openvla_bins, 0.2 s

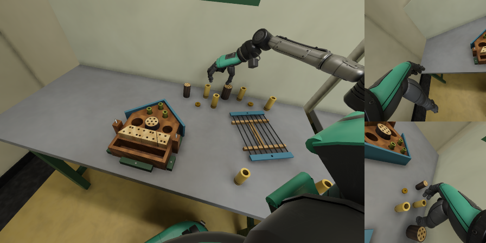R 170 -187 667, -1 54 84, -95 -27 15, 58, tips 15 10 124, 24 83 125, 6 83 125, -10 40 66, -22 39 59. L -469 -9 123, -5 67 74, 31 72 -62, 96, tips 15 12 123, 21 -106 124, 4 -106 125, -13 -107 122, -28 -104 102. Base. Head -28 43. Camera 503, 5 -67 -74

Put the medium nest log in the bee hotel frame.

160 114 149 131 137 140 153 128 128 128 128 128 128 128 128 128 128 128 128 128 128 128 128 128 128 128 128 128 255 128 128 128 128 128 128 128 128 128 128 128 128 128 128 128 128 128 128 128 128
